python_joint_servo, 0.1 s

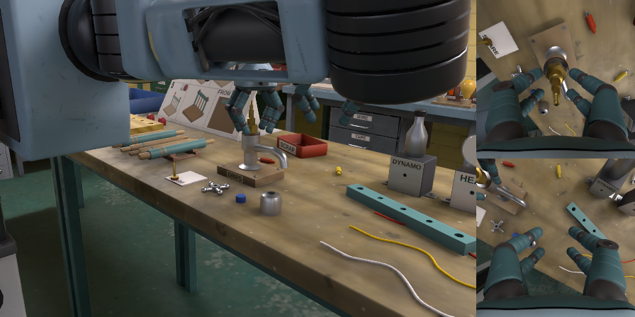R joints 93 88 -76 135 -85 79 -71, 404 -264 1048, 35 20 -91, 49 -87 0, 37, tips 18 -26 131, 19 27 131, -19 26 131, -19 -26 131. L joints 90 6 -85 84 89 -95 -123, 439 -56 980, 0 0 -100, 94 -35 0, 38, tips 19 27 131, 19 -27 131, -19 -27 131, -19 26 131. Torso joints 684. Base. Camera -170 -652 1174, 65 69 -30, 73 -68 1
right.servo_j([1.621, 1.536, -1.318, 2.360, -1.491, 1.388, -1.236])
right.gripper.move(0.037)
right.move_thumb(0.018, -0.026, 0.131)
right.move_index(0.019, 0.027, 0.131)
right.move_middle(-0.019, 0.026, 0.131)
right.move_ring(-0.019, -0.026, 0.131)
left.servo_j([1.566, 0.104, -1.475, 1.464, 1.557, -1.661, -2.144])
left.gripper.move(0.038)
left.move_thumb(0.019, 0.027, 0.131)
left.move_index(0.019, -0.027, 0.131)
left.move_middle(-0.019, -0.027, 0.131)
left.move_ring(-0.019, 0.026, 0.131)
torso.move(0.684)
base.move(0.000, 0.000, 0.000)

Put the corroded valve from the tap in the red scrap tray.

right.servo_j([1.620, 1.537, -1.319, 2.360, -1.491, 1.386, -1.237])
right.gripper.move(0.036)
right.move_thumb(0.018, -0.027, 0.131)
right.move_index(0.019, 0.026, 0.131)
right.move_ring(-0.019, -0.026, 0.130)
left.servo_j([1.563, 0.113, -1.475, 1.488, 1.557, -1.663, -2.397])
left.move_index(0.019, -0.028, 0.131)
